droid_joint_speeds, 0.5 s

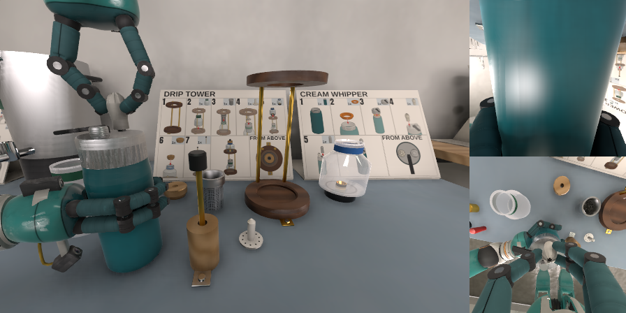R joints 124 24 -76 76 104 -93 161, 464 97 228, 0 0 -100, 14 -99 0, 14, tips 0 -15 145, 12 15 146, -12 16 146. L joints 89 68 -114 112 73 45 -96, 458 60 100, 36 -93 -1, 93 36 1, 33, tips 0 26 144, 12 -23 145, -12 -23 145. Torso joints 429. Base. Head -10 17. Camera 194 -16 229, 94 -17 -30, -17 -98 0

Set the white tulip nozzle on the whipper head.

[0.00, 0.00, 0.00, 0.01, -0.01, 0.00, -0.02, 0.85, 0.000, -0.032, 0.012, 0.000, 0.027, 0.008, 0.000, 0.024, 0.007, 0.00, 0.00, 0.00, 0.00, 0.00, 0.00, 0.00, 0.86, 0.000, 0.000, 0.000, 0.000, 0.000, 0.000, 0.000, 0.000, 0.000, 0.000, 0.000, 0.000, 0.000, 0.00, 0.00]
